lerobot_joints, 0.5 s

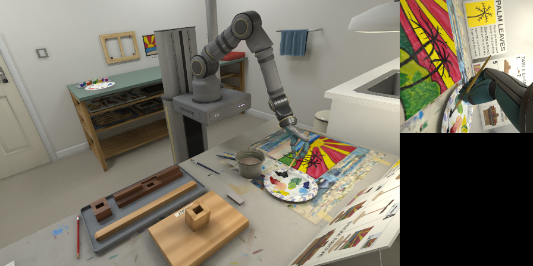R joints -11 48 6 114 49 -34 -65, 511 54 59, 12 -45 -88, 96 27 0, 0, tips 13 35 105, 17 44 105, 3 46 106. Torso joints 584. Base. Camera 895 -626 551, -74 50 -45, 59 80 -10
{"j1.pos": -11.3, "j2.pos": 47.6, "j3.pos": 5.7, "j4.pos": 114.5, "j5.pos": 49.4, "j6.pos": -33.6, "j7.pos": -65.0, "grip.pos": 0, "thumb_x.pos": 13.2, "thumb_y.pos": 34.9, "thumb_z.pos": 104.7, "index_x.pos": 17.2, "index_y.pos": 44.5, "index_z.pos": 104.6, "middle_x.pos": 3.3, "middle_y.pos": 46.0, "middle_z.pos": 105.7, "t1.pos": 584.0, "forward.pos": 0.0, "left.pos": 0.0, "turn_left.pos": 0.0}

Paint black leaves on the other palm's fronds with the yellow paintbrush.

{"j1.pos": -14.1, "j2.pos": 44.4, "j3.pos": 6.7, "j4.pos": 113.4, "j5.pos": 56.5, "j6.pos": -31.8, "j7.pos": -72.3, "grip.pos": 0, "thumb_x.pos": 11.8, "thumb_y.pos": 40.4, "thumb_z.pos": 102.8, "index_x.pos": 17.0, "index_y.pos": 42.2, "index_z.pos": 103.8, "middle_x.pos": 4.0, "middle_y.pos": 41.5, "middle_z.pos": 103.2, "t1.pos": 584.9, "forward.pos": 0.1, "left.pos": -0.2, "turn_left.pos": 0.0}
